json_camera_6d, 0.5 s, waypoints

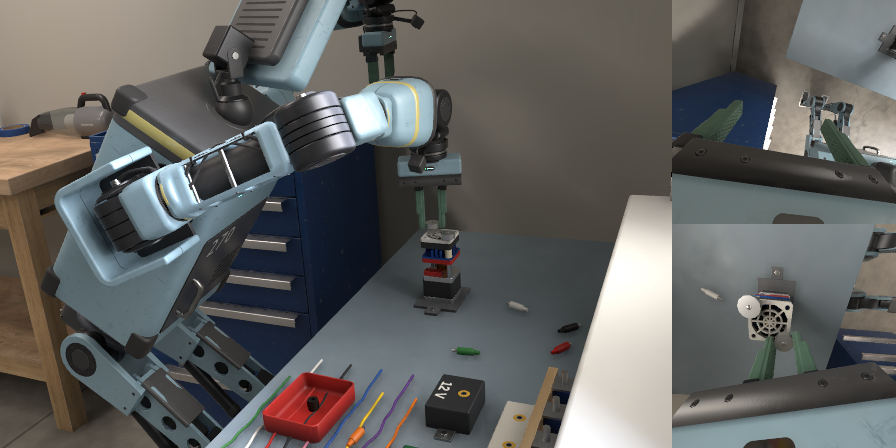R 177 -6 1350, 9 94 34, -99 4 15, 25. L 105 -311 1647, 9 94 33, -33 34 -88, 110. Base. Camera 599, -9 -94 -33
{"right": {"position": [0.177, -0.006, 1.350], "rotation": [-0.125, 0.344, -0.931, -0.988, 0.041, 0.147], "gripper": 0.025}, "left": {"position": [0.105, -0.311, 1.647], "rotation": [0.939, 0.032, -0.341, -0.331, 0.338, -0.881], "gripper": 0.110}, "base": [0.000, 0.000, 0.000]}

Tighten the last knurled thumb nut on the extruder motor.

{"right": {"position": [0.176, -0.005, 1.351], "rotation": [0.008, 0.333, -0.943, -0.996, 0.082, 0.020], "gripper": 0.040}, "left": {"position": [0.105, -0.311, 1.647], "rotation": [0.939, 0.032, -0.341, -0.331, 0.339, -0.881], "gripper": 0.110}, "base": [0.000, 0.000, 0.000]}
